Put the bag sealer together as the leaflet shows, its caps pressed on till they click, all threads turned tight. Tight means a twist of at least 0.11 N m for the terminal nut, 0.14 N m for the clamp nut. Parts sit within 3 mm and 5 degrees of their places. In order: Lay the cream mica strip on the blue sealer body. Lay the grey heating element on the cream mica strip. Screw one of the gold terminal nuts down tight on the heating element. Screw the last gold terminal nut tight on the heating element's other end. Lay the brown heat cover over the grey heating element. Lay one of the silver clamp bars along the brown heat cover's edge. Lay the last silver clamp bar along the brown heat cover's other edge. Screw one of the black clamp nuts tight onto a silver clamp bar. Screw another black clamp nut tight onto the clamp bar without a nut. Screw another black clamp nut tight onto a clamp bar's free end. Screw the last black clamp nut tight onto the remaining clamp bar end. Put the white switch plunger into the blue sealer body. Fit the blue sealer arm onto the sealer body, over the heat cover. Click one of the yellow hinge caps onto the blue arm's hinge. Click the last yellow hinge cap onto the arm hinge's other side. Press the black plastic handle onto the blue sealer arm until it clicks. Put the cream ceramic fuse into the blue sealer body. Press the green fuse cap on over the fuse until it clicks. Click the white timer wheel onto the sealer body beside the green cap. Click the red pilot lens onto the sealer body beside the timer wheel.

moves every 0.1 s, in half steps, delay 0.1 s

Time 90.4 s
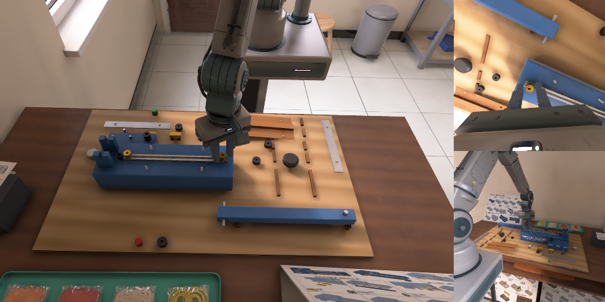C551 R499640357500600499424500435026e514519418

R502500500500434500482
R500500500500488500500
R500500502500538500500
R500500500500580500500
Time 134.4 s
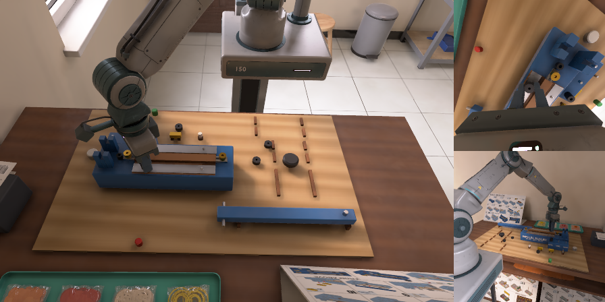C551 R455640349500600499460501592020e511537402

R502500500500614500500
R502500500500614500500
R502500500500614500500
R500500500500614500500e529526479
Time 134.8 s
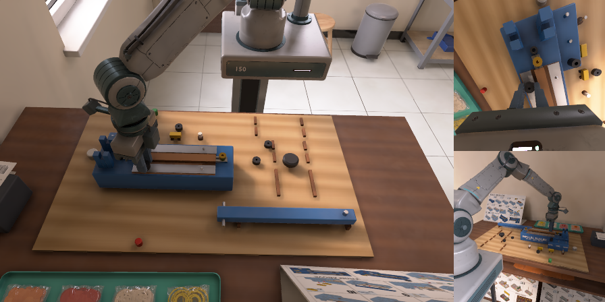C551 R455640349499600499541501591020e517541398

R500500500500614500500
R500500498500614500500
R500500498500614500500
R500500498500614500500
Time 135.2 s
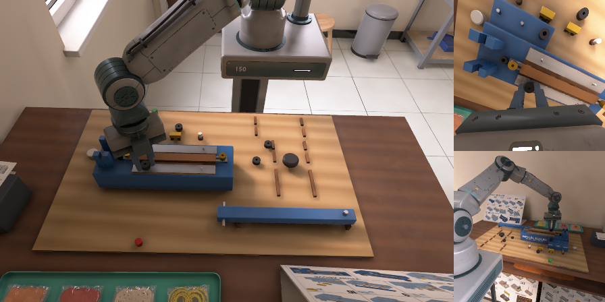C551 R455640350500600500595500531020e522546394

R500500498500612500500e525528485
R500500498500600500500
R500500498500582500500
R500500498500550502500
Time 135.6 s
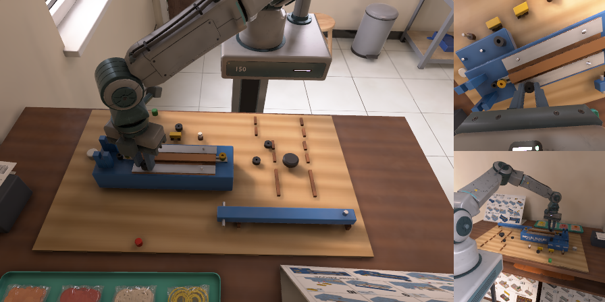C551 R455640349500600500590500457020e526551392

hold
hold
hold
R500500500500500500500
hold
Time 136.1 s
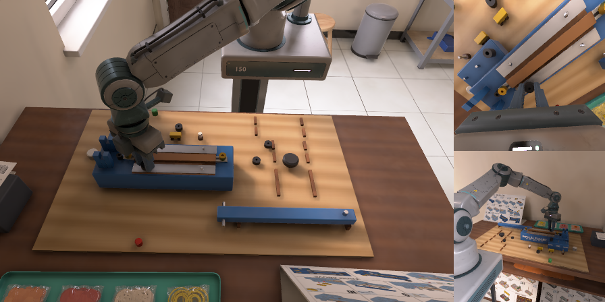C551 R455640349500600500583500444020e526552391

hold
hold
hold
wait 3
R500500500500468500510
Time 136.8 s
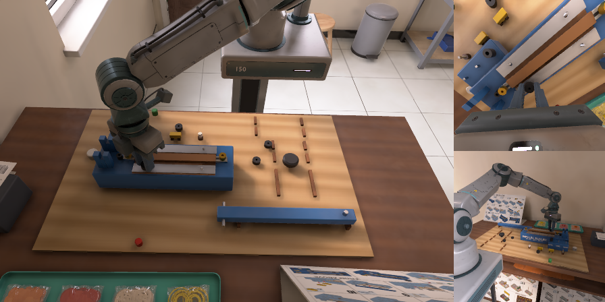C551 R455640349500600500583500444020e526552391

R500500498500432500500
R500500500500406500500
R500498500498394500500
R500498502500388500500e481476513
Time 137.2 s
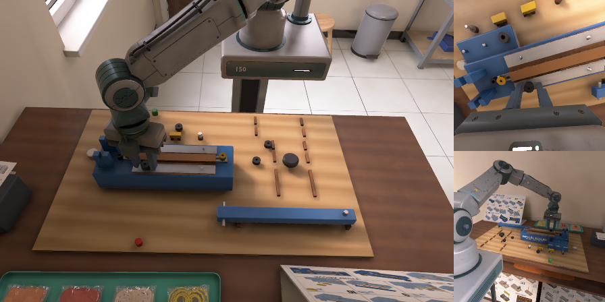C551 R455640349500600499600500502030e523547394

R500500500500386500500
R500502500500386500500
R498498500500386500500
R498498502500386500500
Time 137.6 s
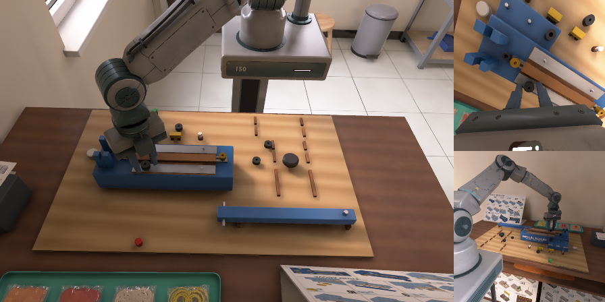C551 R455640349499600499566501575030e518542397

R500500500500386500500
R500500500500386500500e477484515
R500500500500386500500
R500500500500388500500
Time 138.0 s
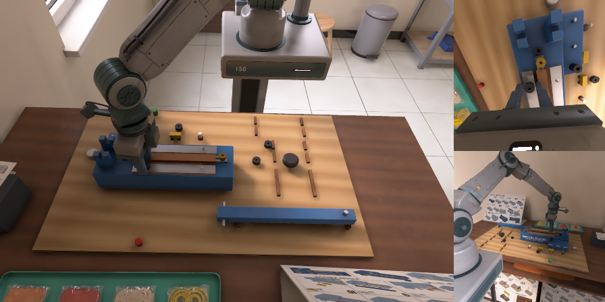C551 R455640349499600499489501599030e513538401

R500500500500388500500
R500500500500386500500
R500498500500386500500
R500498500500386500500
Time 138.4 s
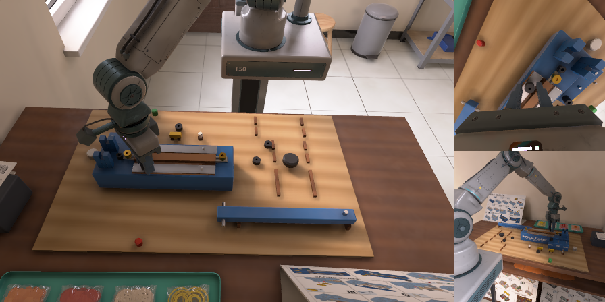C551 R455640349500600499420500560030e506535405

R500500500500386500500
R500500500500386500500
R500500500500386500500e475494515
R500500500500386500500
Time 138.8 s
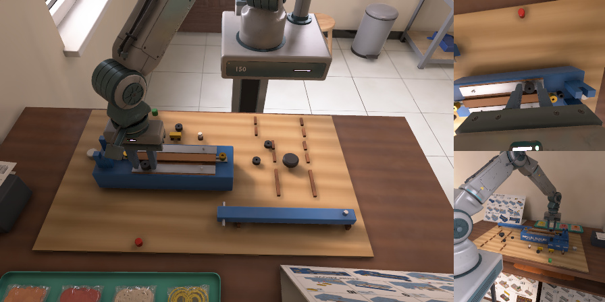C551 R455640349500600499402500481030e499533409

R500500500500388500500
R500498500500388500500
R500498500500386500500
R500500500500386500500
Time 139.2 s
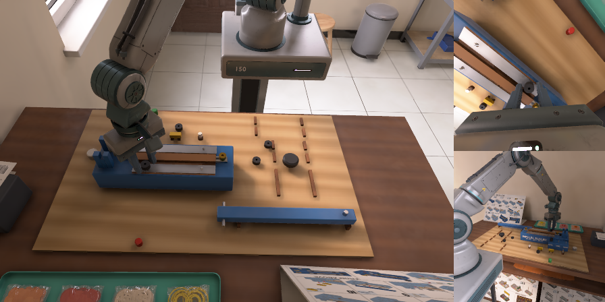C551 R455640349500600500448500415030e493532412

R500500500500390500500
R500500502500408500500
R502500500498434500481
R500500500498486500500
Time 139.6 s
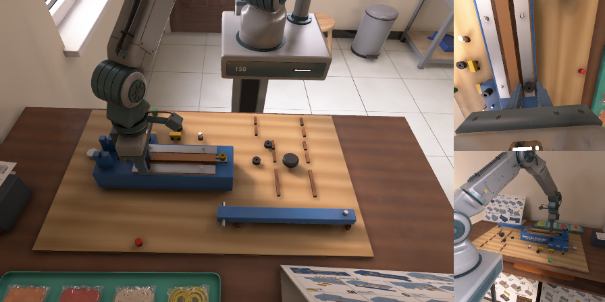C551 R455640349500600499511499401028e487532416

R500500500500538500500
R500500500500580500500
R500500500500604500500
R500500500500614500500
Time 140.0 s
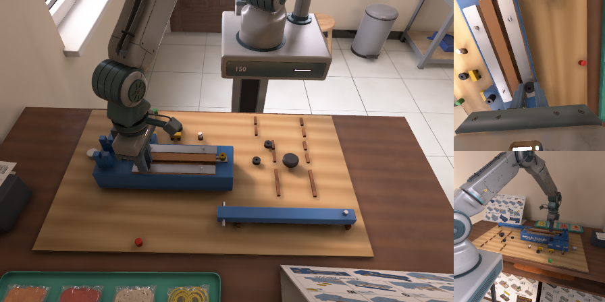C551 R455640349500600499465499406020e491532414

R500500500500614500500e539504476
R500500500502614500500
R500500500502614500500
R500500500500614500500
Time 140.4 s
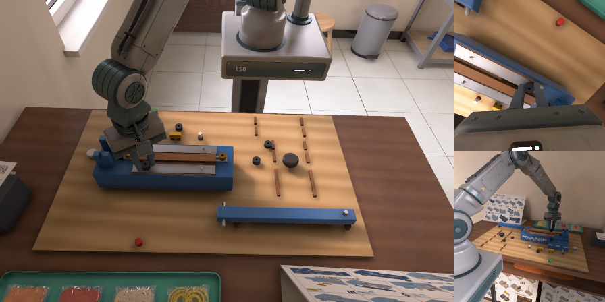C551 R455640349500600499407500463020e498533409

R500500500500614500500
R500500500500614500500
R500500500500614500500
R500500500500614500500
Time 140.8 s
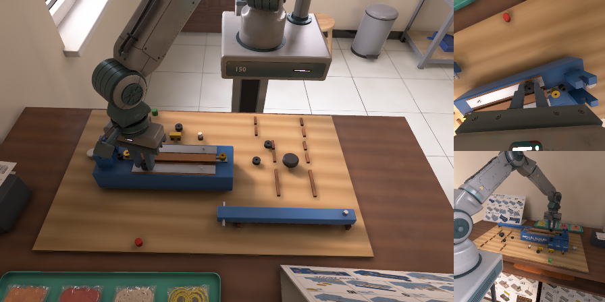C551 R455640349500600499410500544020e505535405

R500500500500612500500
R500500500500612500500
R502500500500614500500
R502500500500614500500e535520478
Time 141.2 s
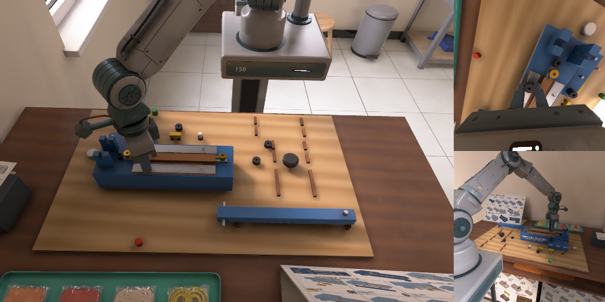C551 R455640349500600499471501596020e511537402

R502500500500614500500
R502500500500614500500
R502500500500614500500
R502500500500614500500
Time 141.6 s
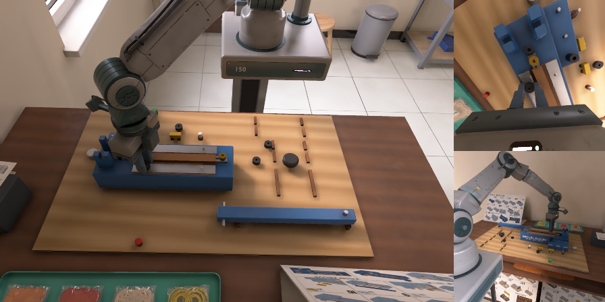C551 R455640349500600499551501586020e517541398

R500500500500614500500
R500500498500614500500
R500500498500614500500
R500500498500614500500e525530481
